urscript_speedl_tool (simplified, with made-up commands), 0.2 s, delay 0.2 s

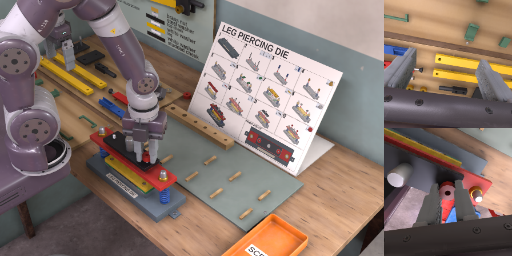R -113 801 932, -1 100 0, 98 1 -19, 23. L -407 777 1355, 0 100 1, -71 0 70, 94. Base. Camera 934, 0 61 79, 100 0 0

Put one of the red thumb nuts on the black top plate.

right: speedl(in_tool([0.002, 0.001, 0.000, 0.02, -0.03, 1.75]), a=5)
right: rq_move(255)
left: speedl(in_tool([0.000, 0.000, 0.000, 0.00, 0.00, 0.00]), a=5)
left: rq_move(0)
set_base([0.000, 0.000, 0.00])
